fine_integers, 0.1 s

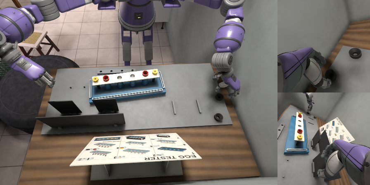R 569 -441 233, 0 0 -100, 54 84 0, 38, tips 15 20 124, 24 73 126, 6 74 125, -10 40 66. L 591 430 73, 0 0 -100, -50 -87 0, 52, tips 15 -14 124, 24 -80 125, 6 -80 125, -10 -40 66. Base. Camera 969 -69 797, -49 4 -87, 7 100 1
56903,-44095,23344,8769,30150,-34,3843,1472,1997,12399,2389,7328,12553,623,7353,12527,-1033,3996,6619,59073,43004,7330,-30329,8118,-29,5156,1510,-1352,12406,2416,-8007,12513,646,-8008,12517,-977,-4046,6637,0,0,0

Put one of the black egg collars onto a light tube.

56892,-44105,23342,8769,30150,-33,3861,1410,1967,12474,2409,7381,12550,628,7410,12524,-1032,3996,6629,59058,42999,7240,-30322,8131,-24,5189,1520,-1330,12406,2416,-8024,12514,644,-8014,12513,-975,-4046,6647,-1,-12,0
